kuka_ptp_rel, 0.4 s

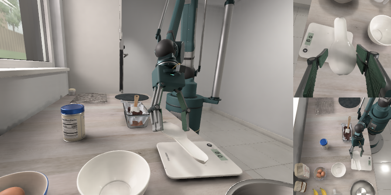R joints -6 16 150 18 64 131, 685 153 103, 40 32 -86, 75 -65 11, 94. Torso joints 75. Camera 1105 298 288, -84 -50 -21, -52 85 5

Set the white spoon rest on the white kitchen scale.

PTP_REL {A1 -4.24, A2 2.49, A3 2.49, A4 -1.01, A5 -1.02, A6 2.14}
GRIP(70.4)
